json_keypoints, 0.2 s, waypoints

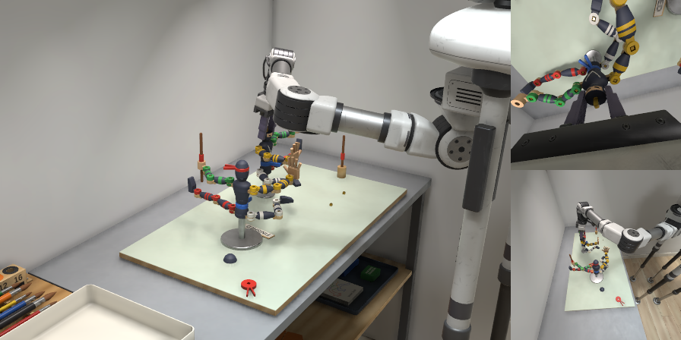R 831 -68 214, 20 2 -98, -7 100 0, 33. Base. Camera -317 1373 866, 59 -71 -38, -77 -64 1
{"arm": {"points": [806.9, -70.2, 331.5, 833.2, -94.7, 214.0, 829.6, -41.4, 214.2]}, "base": [0.0, 0.0, 0.000]}

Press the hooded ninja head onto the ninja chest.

{"arm": {"points": [807.6, -70.6, 332.7, 833.9, -102.3, 214.9, 829.1, -34.1, 215.3]}, "base": [-0.1, 0.2, 0.000]}
